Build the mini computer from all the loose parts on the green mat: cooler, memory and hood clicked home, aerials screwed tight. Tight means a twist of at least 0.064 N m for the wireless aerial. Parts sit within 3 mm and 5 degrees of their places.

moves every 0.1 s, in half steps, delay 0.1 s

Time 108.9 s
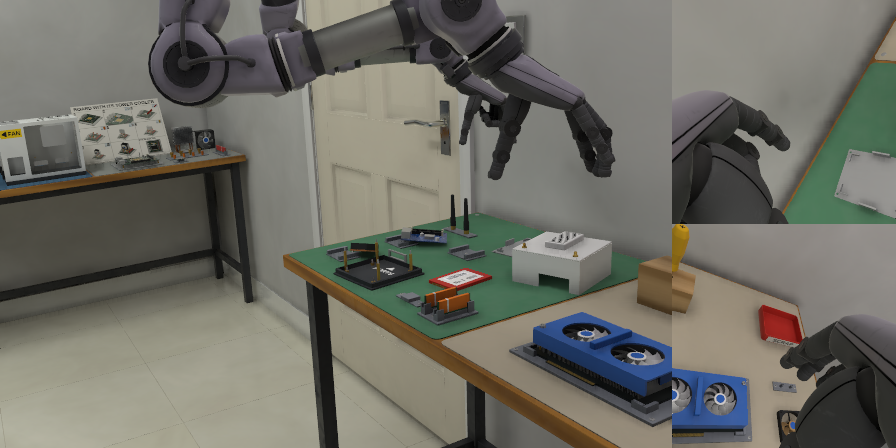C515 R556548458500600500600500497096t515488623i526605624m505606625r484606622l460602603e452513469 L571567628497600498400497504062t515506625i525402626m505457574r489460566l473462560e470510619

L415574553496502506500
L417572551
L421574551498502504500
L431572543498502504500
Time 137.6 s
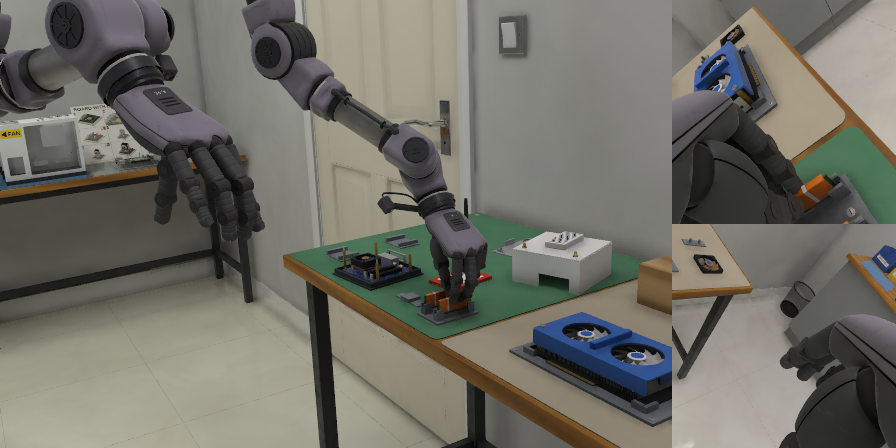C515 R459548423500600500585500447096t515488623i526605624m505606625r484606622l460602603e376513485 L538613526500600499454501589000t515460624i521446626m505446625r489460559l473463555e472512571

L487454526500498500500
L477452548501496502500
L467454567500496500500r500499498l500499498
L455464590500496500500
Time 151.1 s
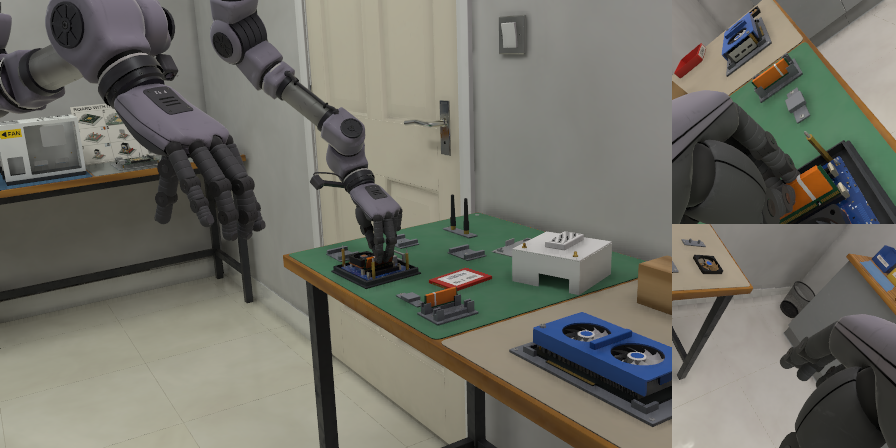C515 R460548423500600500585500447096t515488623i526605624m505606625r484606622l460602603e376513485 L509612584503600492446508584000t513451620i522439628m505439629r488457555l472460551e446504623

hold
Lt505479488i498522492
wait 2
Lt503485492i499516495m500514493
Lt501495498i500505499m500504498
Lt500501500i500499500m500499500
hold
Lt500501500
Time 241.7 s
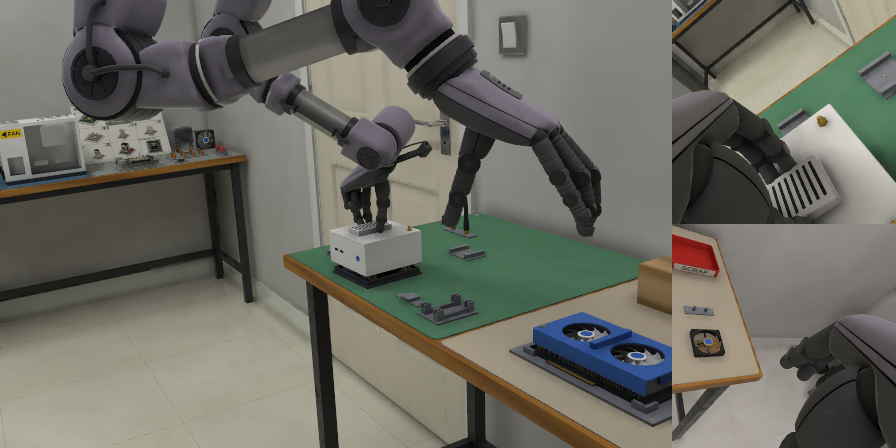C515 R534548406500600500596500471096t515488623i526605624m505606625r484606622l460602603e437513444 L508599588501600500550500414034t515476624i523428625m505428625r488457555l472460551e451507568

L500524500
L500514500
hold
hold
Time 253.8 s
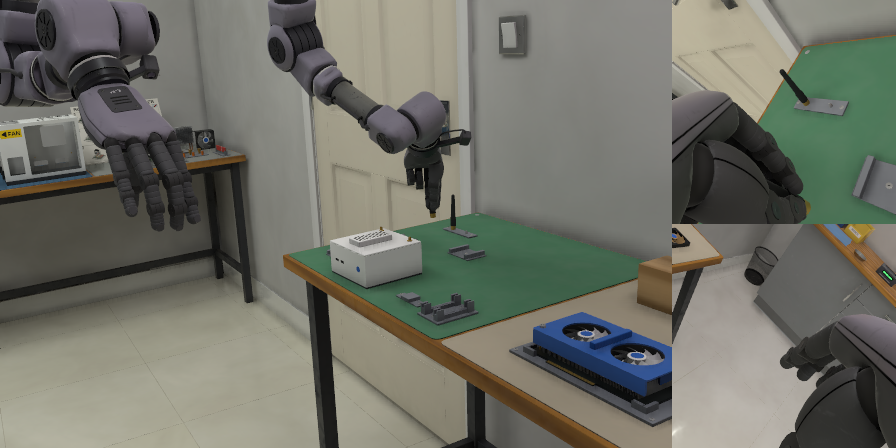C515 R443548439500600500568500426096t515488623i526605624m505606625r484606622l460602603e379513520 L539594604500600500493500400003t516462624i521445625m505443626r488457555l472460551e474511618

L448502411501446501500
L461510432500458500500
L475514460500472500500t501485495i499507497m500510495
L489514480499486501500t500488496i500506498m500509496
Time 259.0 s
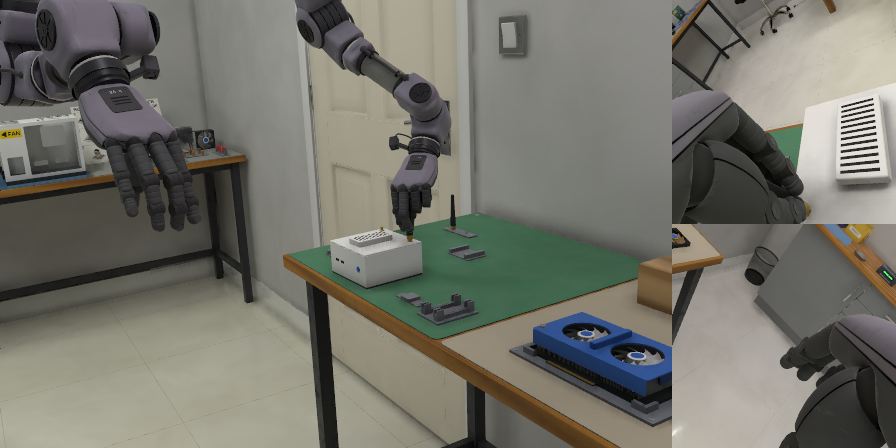C515 R443549439500600500568500426096t515488623i526605624m505606625r484606622l460602603e379513520 L525598584499600496558504581003t515463624i521446625m505443625r488457555l472460551e491500640

L503502500501618501500
L503502500503620500500
L504502499503616500500m500510496
L503500497504604501500t501493498i500503499m500505498
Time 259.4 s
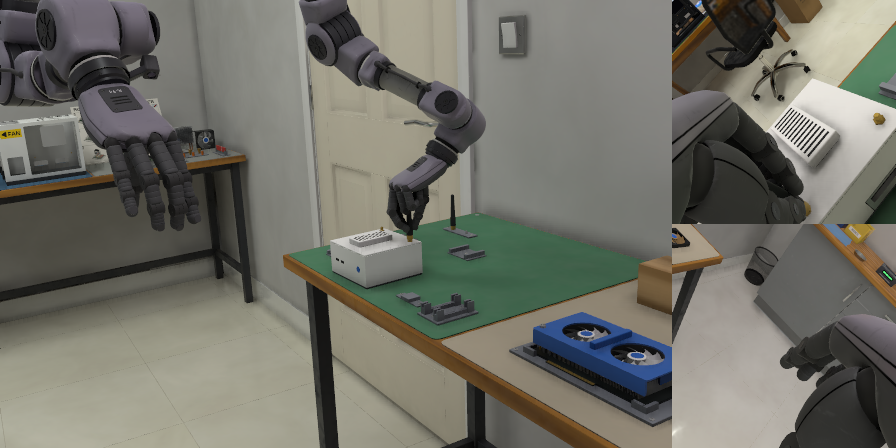C515 R443548439500600500568500426096t515488623i526605624m505606625r484606622l460602603e379513520 L526598584497600497599504509003t515462624i521446625m505443625r488457555l472460551e494509619

L500500497506580500500t500501500i500499500m500501500
L499500499504548499500m500499500
L500500500501520499500i500499500
L500502500501506499500t499500500i500499500m500498500
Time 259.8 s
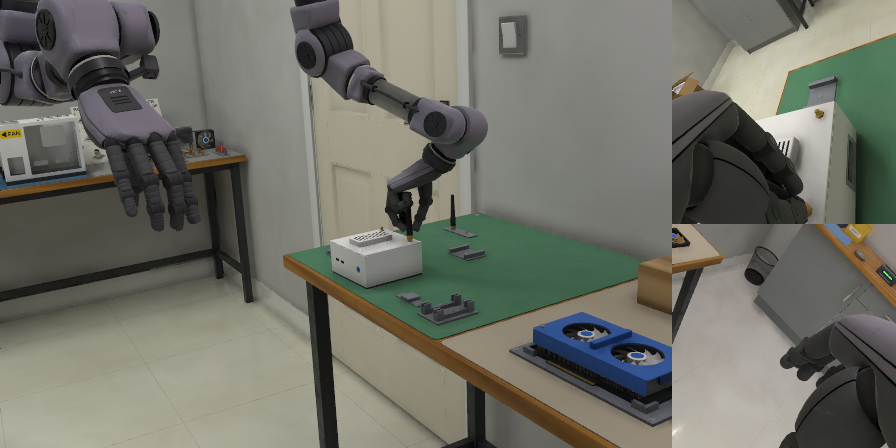C515 R443548439500600500568500426096t515488623i526605624m505606625r484606622l460602603e379513520 L526598584495600500588505452006t516465625i521445625m505443626r488457555l472460551e489513604

Lt499501500i500498500
Lt500505499i501494499m500495499r500500501l500500501
L500500500t500505499i501494500r500501505l500501504
Lm500497499r500502507
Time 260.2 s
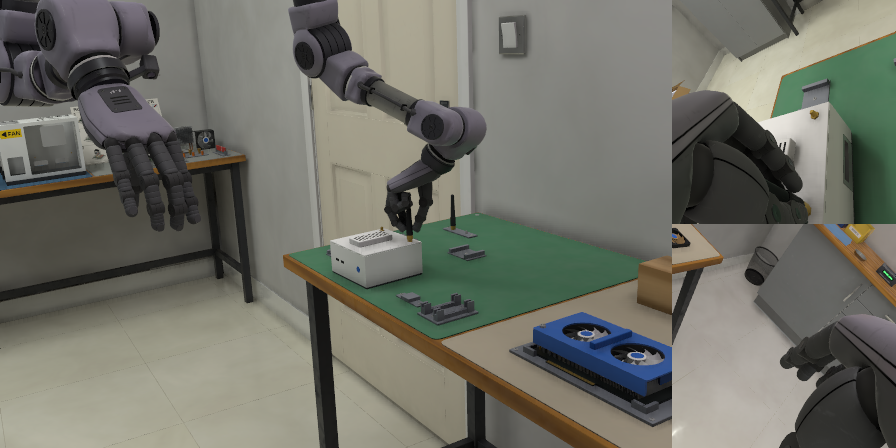C515 R443549439500600500568500426096t515488623i526605624m505606625r484606622l460602603e379513520 L526598584495600501586504450010t515466625i521442625m505440626r488457556l472460551e489513604

L500500500501494499500t500501500r500503507l500501504
L497502500501474493500m500501500r500501505l500501504
L494502500501448490500r500500504l500501504
L496502501501416493500t500499500l500501504
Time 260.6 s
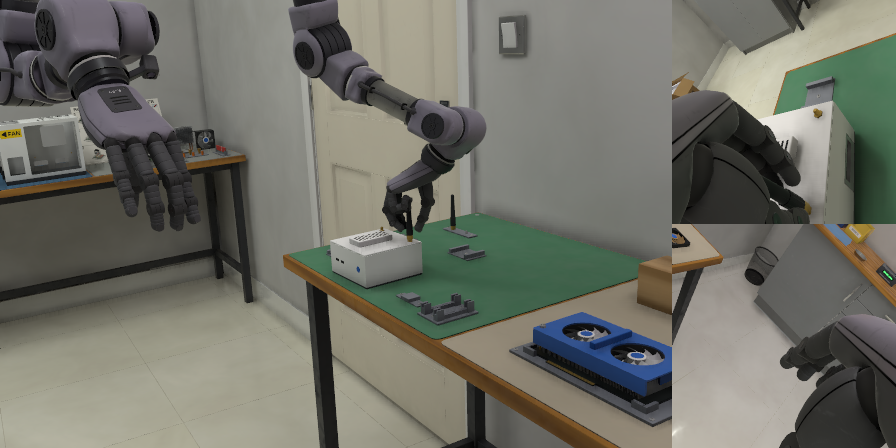C515 R443548439500600500568500426096t515488623i526605624m505606625r484606622l460602603e379513520 L526599584498600501590503457017t515470624i522438625m505437625r489460564l473461556e489513605

L497500500500392497500
L499498501497384500500
L497498500497382500500
L497500500499382501500
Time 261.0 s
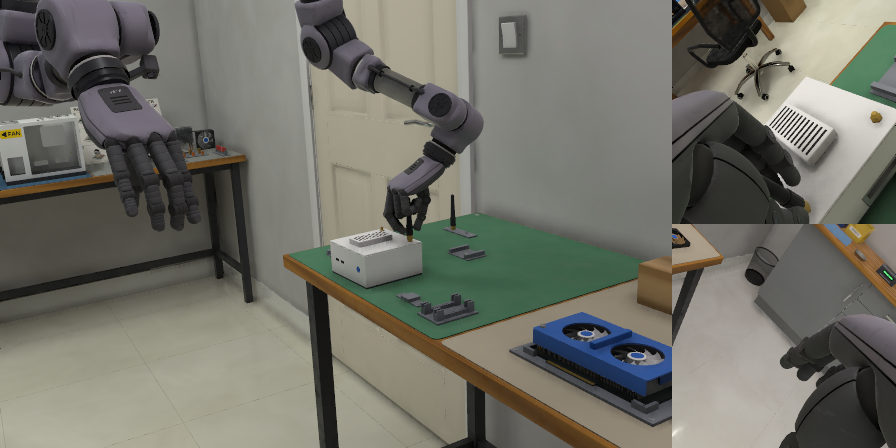C515 R443548439500600500568500426096t515488623i526605624m505606625r484606622l460602603e379513520 L525599584501600502596499527016t515469624i522438625m505438625r489460566l473462560e492509622

L497500497497380500500
L499500499497380500500
L499500499497384500500
L500500500499386499500
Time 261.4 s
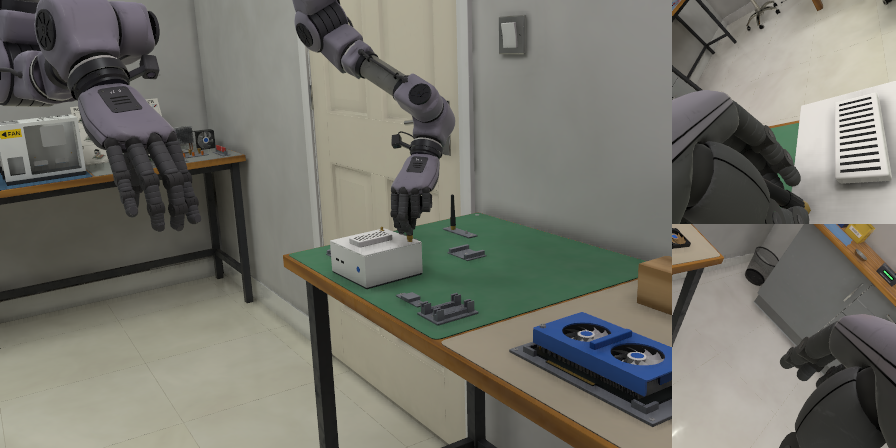C515 R443549439500600500568500426096t515488623i526605624m505606625r484606622l460602603e379513520 L525599583499600502542499591016t515469624i522438625m505438625r489460566l473462560e487500640

L499500499499392499500
L499498499497408497500
L500498497499426496500
L501500499500432497500
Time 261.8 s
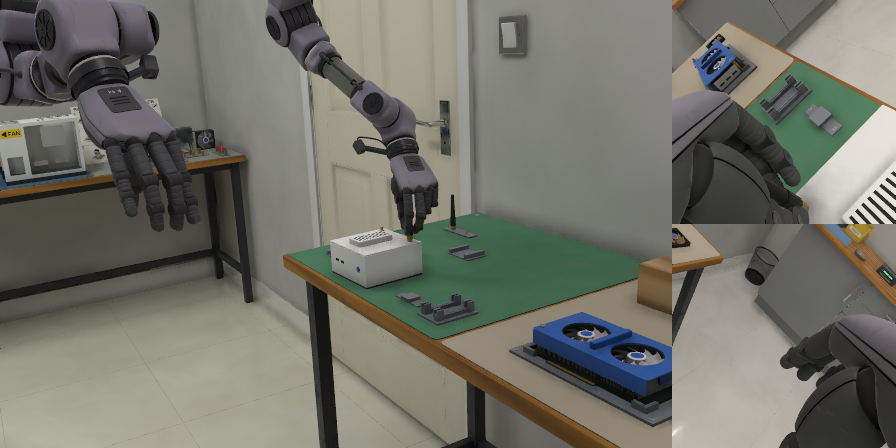C515 R443549439500600500568500426096t515488623i526605624m505606625r484606622l460602603e379513520 L525599583498600500466499594016t515469624i522438625m505438625r489460566l473462560e471498644

L501502499500436497500
L499500499500444497500
L499500499501448499500
L499500499501450499500
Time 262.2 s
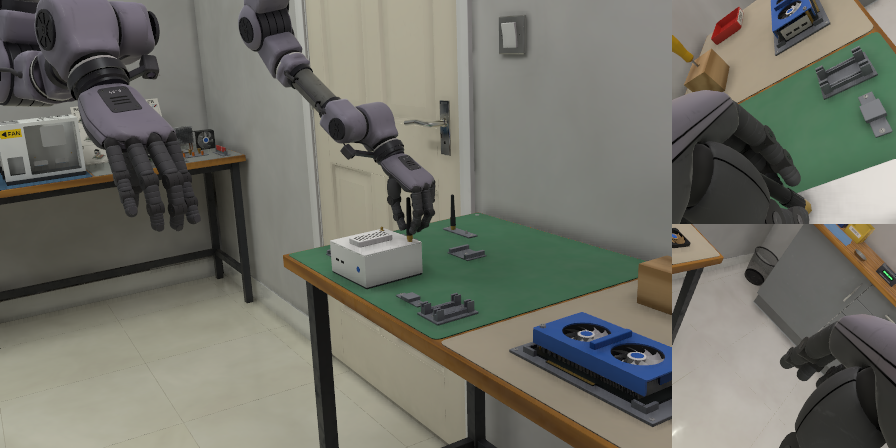C515 R443548439500600500568500426096t515488623i526605624m505606625r484606622l460602603e379513520 L525599583499600499428500569016t515469624i522438625m505438625r489460566l473462560e458500637

L499500496500452497500
L500500497499440499500
L503500497500418500500
L504500499500402500500
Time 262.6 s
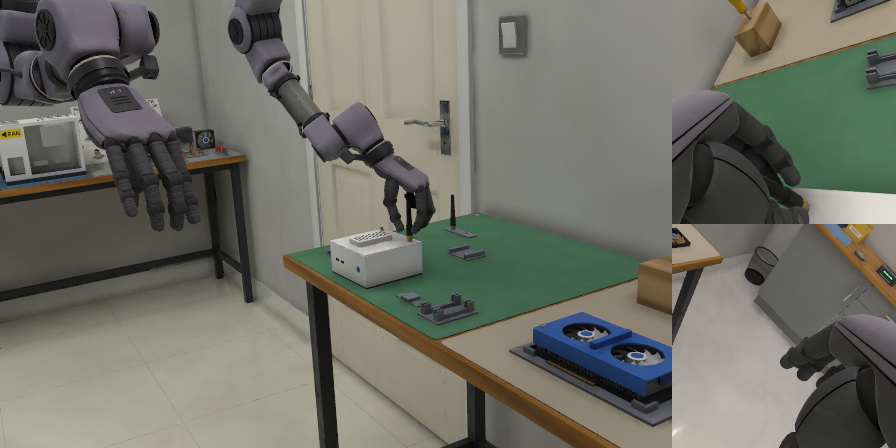C515 R443549439500600500568500426096t515488623i526605624m505606625r484606622l460602603e379513520 L525599583499600499407499536016t515469624i522438625m505438625r489460566l473462560e453501632

L504500499499392499500
L503498500501384499500
L503498500501380499500
L501500499501382501500t500499500i500503500m500502500
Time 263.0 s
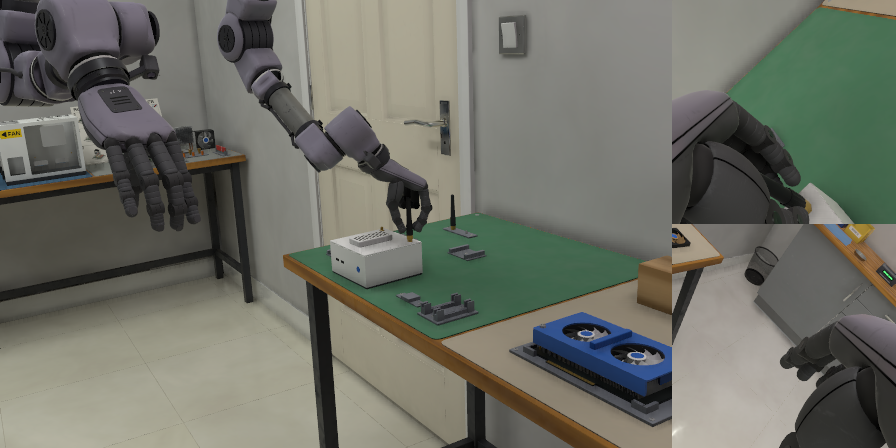C515 R443549439500600500568500426096t515488623i526605624m505606625r484606622l460602603e379513520 L526599583500600499408500460016t515469624i522438625m505438625r489460566l473462560e450506617

L501500501501382501500t500496500i500505500m500504500
L500500500501382501500i499506500m500504500
L499500501500382503500t500496500i499506499m500504500
L501500501500388503500t500499500i499506499m500504500
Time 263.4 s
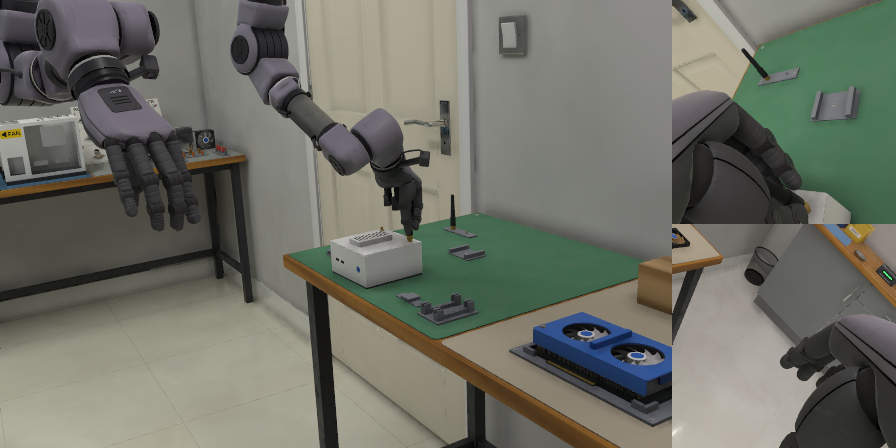C515 R443548439500600500568500426096t515488623i526605624m505606625r484606622l460602603e379513520 L526599583502600499471500404010t515466624i521442626m505441625r489460566l473462560e460512602

L501500501501412504500t500501500i500501500m500504500
L500500500501444504500t500498500m500500499
L499500499500496503500t501491497i500502499m500502498r500500498l500500498
L499500499499546501500t501487496i500506497m500504497r500500497
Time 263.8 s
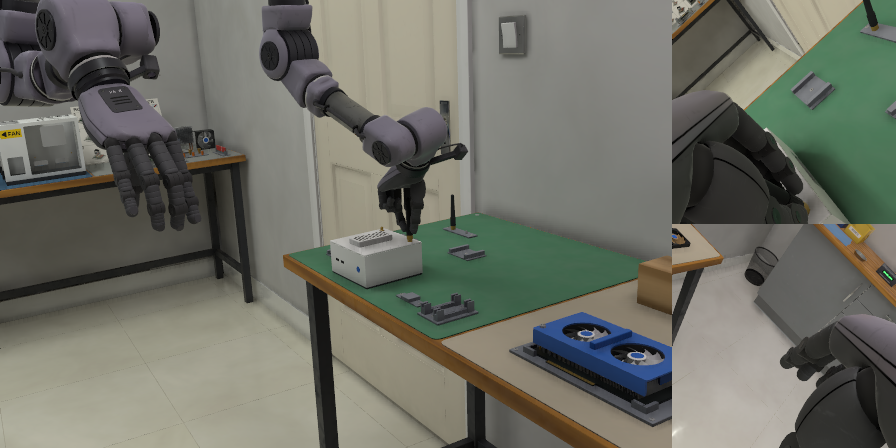C515 R444549439500600500568500426096t515488623i526605624m505606625r484606622l460602603e379513520 L526599584502600501534500406008t515467624i521444626m505443626r489460566l473462560e473514598

L499502499499584501500t501492497i500505498m500504498l500500497
L499500499500606500500t500492497m500505498r500500497
L497500500500618500500t500490497i500505498m500505498r500500497l500500498
L497500500500620500500t500488497i500506498m500506498l500500498
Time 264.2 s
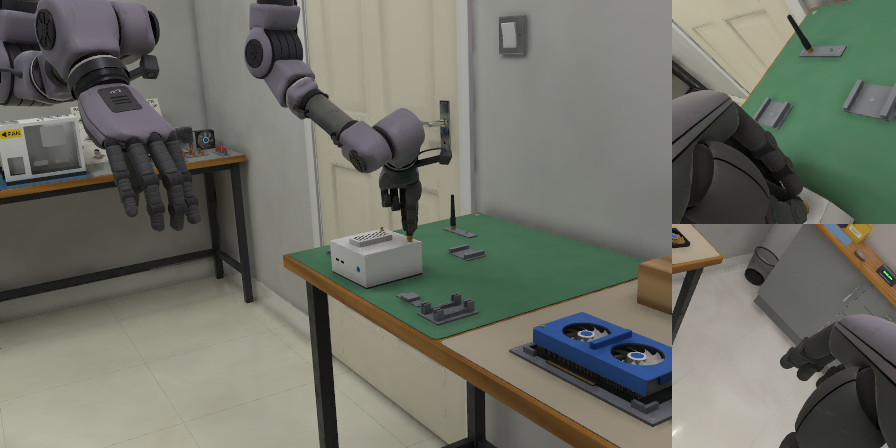C515 R443548439500600500568500426096t515488623i526605624m505606625r484606622l460602603e379513520 L526599583501600499483500401005t516464624i521445625m505443624r489460563l473462557e463513601

L497500500500618500500t500487496i499507498r500500497l500500498
L497500500499620499500l500500498
L497500500499620499500t500487495m500506497r500499497l500499498
L496500501499618499500l500499498
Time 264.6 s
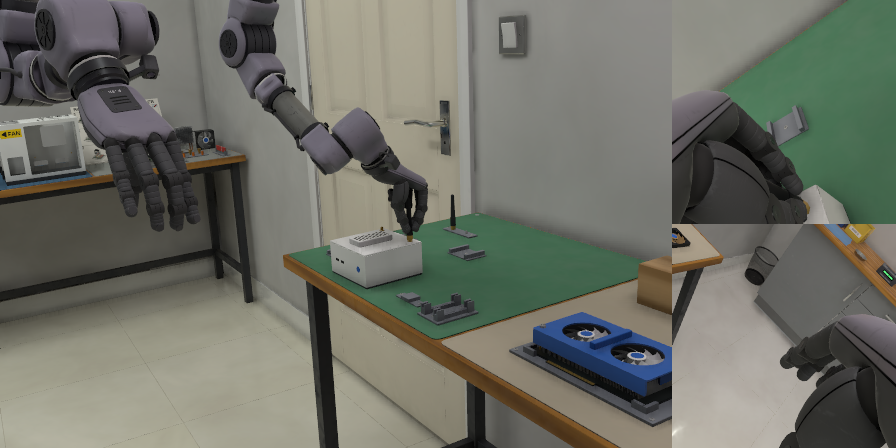C515 R443548439500600500568500426096t515488623i526605624m505606625r484606622l460602603e379513520 L526599583500600500414500450004t516464624i521446625m505444625r489459559l473462554e451507614

L496500501499612499500
L497500503497604500500r500499498l500499498
L499500501499584501500
L499500501500564500500
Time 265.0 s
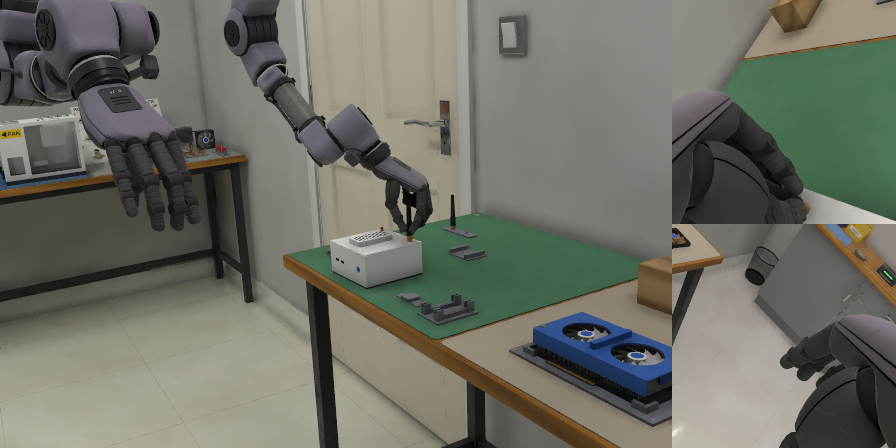C515 R443549439500600500568500426096t515488623i526605624m505606625r484606622l460602603e379513520 L525599583500600500404500529004t516463624i521446625m505444625r488458557l473461552e453502631

L500500503500552500500
L500500503500550500500
L500500503500552500500
L500500503500558500500
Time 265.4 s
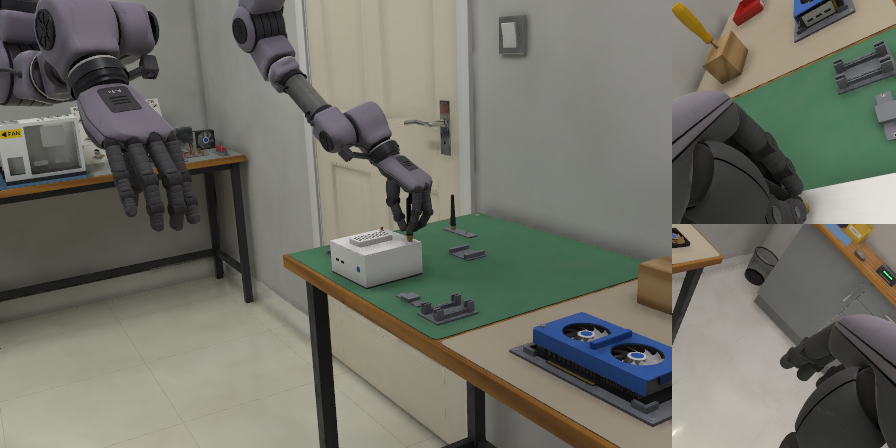C515 R443548439500600500568500426096t515488623i526605624m505606625r484606622l460602603e379513520 L525599583499600500421500562004t516463624i521446625m505444624r488458556l472460551e456500636

L499500501500562500500
L499500501500566500500
L499500501500576503500
L499500501500590503500t499487496r500499500l500499499
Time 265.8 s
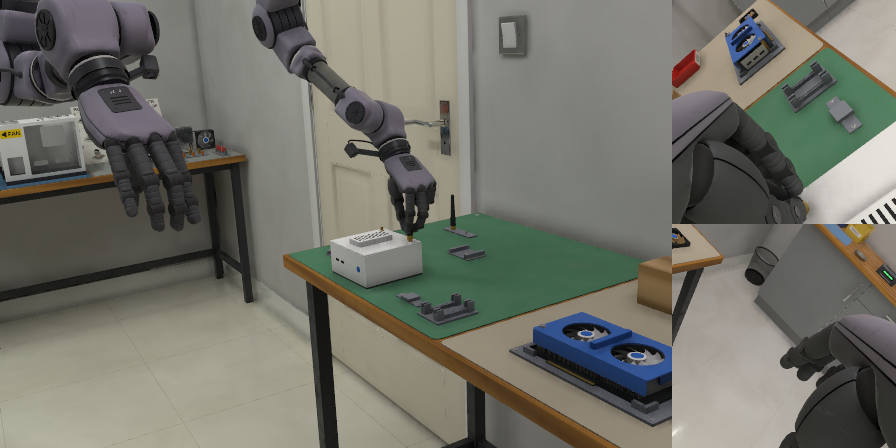C515 R443549439500600500568500426096t515488623i526605624m505606625r484606622l460602603e379513520 L525599583500600500460500592004t516463624i521446625m505444625r488458556l472460551e467498643

L501500501500604503500
L501500501500612503500
L501500501500616503500
L501500501500618500500
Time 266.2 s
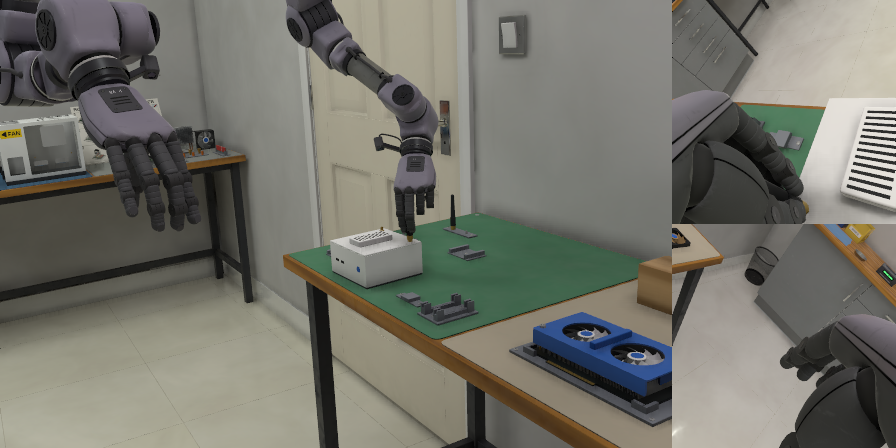C515 R443549439500600500568500426096t515488623i526605624m505606625r484606622l460602603e379513520 L525599584500600501532499595004t515464624i521447625m505444624r488457556l472459550e486499642

L500500500501616501500
L501500499501616501500
L503500500501620501500
L501500501503620500500
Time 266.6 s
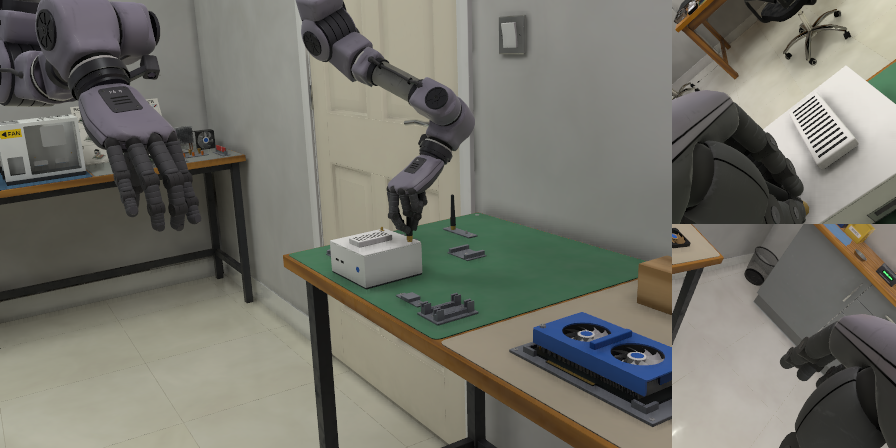C515 R444549439500600500568500426096t515488623i526605624m505606625r484606622l460602603e379513520 L525599584501600500593500538004t514464624i521447625m505444625r488457556l472459550e492507626

L500500500506610500500t500492498i500503499m500503499
L500500500506588500500t500499500i500501500m500501500
L500500500503558500500t500501500i500499500m500499500
L499500501503528500500
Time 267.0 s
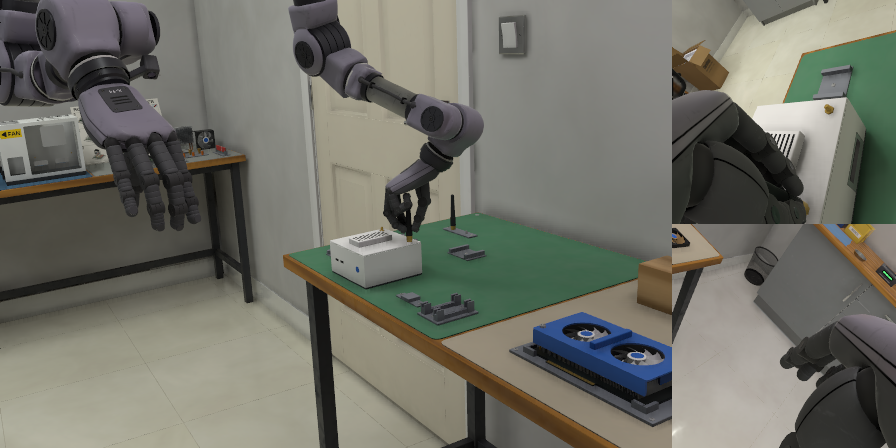C515 R443548439500600500568500426096t515488623i526605624m505606625r484606622l460602603e379513520 L526599584500600500592500462005t514465624i521446625m505443625r488457556l472459550e488513607

Li500499500m500499500
L500500500t500500499i500498500m500498500
Lt500503499i500496500m500496500
hold
